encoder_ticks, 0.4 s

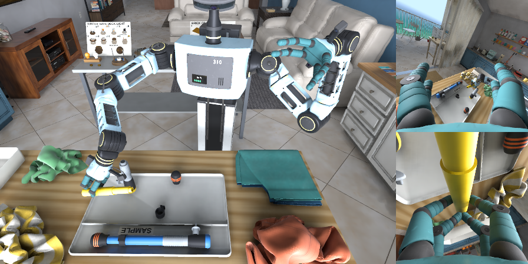R joints 74 35 -82 73 -133 87 -142, 624 -302 103, 28 -43 -86, 96 9 27, 22, tips 19 -21 130, 19 17 131, -19 4 130, -19 -6 131. L joints 33 43 38 130 -87 87 -65, 405 295 531, 79 -61 -7, -54 -74 39, 112, tips 19 66 131, 19 -66 131, -19 -66 131, -19 66 131. Torso joints 702. Base. Camera 1033 208 765, -76 -22 -61, -27 96 -1
2892,2444,1111,2874,537,3042,435,22,19,-21,130,19,17,131,-19,4,130,-19,-6,131,2419,2542,2485,3531,1057,3038,1308,112,19,66,131,19,-66,131,-19,-66,131,-19,66,131,702,0,0,2048

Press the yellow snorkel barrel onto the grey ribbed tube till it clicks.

2868,2614,1210,3054,611,2971,558,7,19,-5,124,19,-8,118,-19,-19,116,-19,18,117,2419,2543,2485,3531,1056,3038,1308,112,19,66,131,19,-66,131,-19,-66,131,-19,66,131,702,0,0,2048
